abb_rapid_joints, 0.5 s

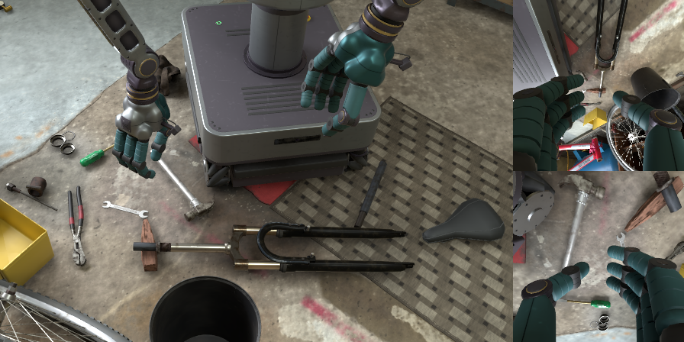R joints 61 97 -4 87 4 -26 -19, 260 -431 146, 9 -3 -100, 70 -71 8, 35, tips 0 -34 231, 37 30 234, 0 30 234, -37 30 234. L joints 32 80 32 115 70 -37 84, 499 -14 514, 0 -29 -96, 100 -6 2, 59, tips 0 45 232, 37 -41 234, 0 -42 235, -37 -41 234. Torso joints 14. Camera 1372 -421 1402, -62 18 -76, 20 98 7
T_ROB_R: MoveAbsJ [61.3,97.4,-4.4,87.1,3.6,-26.1,-19.2], vmax, fine, tool0;
T_ROB_R: g_MoveTo 35.0;
T_ROB_R: Set_thumb [0.0,-33.5,231.3];
T_ROB_R: Set_index [36.8,29.8,233.9];
T_ROB_R: Set_middle [0.0,29.7,234.1];
T_ROB_R: Set_ring [-36.8,29.6,234.2];
T_ROB_L: MoveAbsJ [32.2,79.8,32.1,114.7,69.8,-36.8,84.5], vmax, fine, tool0;
T_ROB_L: g_MoveTo 58.7;
T_ROB_L: Set_thumb [0.0,44.7,231.9];
T_ROB_L: Set_index [36.8,-41.1,234.2];
T_ROB_L: Set_middle [0.0,-42.3,235.0];
T_ROB_L: Set_ring [-36.8,-41.4,234.2];
Set_torso [14.3];

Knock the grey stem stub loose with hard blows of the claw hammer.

T_ROB_R: MoveAbsJ [63.5,98.2,-3.6,86.4,7.3,-24.7,-16.0], vmax, fine, tool0;
T_ROB_R: g_MoveTo 36.3;
T_ROB_R: Set_thumb [0.0,-34.6,231.7];
T_ROB_R: Set_index [36.9,30.7,234.1];
T_ROB_R: Set_middle [0.0,30.7,234.3];
T_ROB_R: Set_ring [-36.9,30.5,234.4];
T_ROB_L: MoveAbsJ [32.2,79.9,32.1,114.7,69.7,-36.8,84.5], vmax, fine, tool0;
T_ROB_L: g_MoveTo 58.9;
T_ROB_L: Set_thumb [0.0,45.3,231.8];
T_ROB_L: Set_index [36.9,-41.5,234.0];
T_ROB_L: Set_middle [0.0,-42.7,234.9];
T_ROB_L: Set_ring [-36.9,-41.8,234.1];
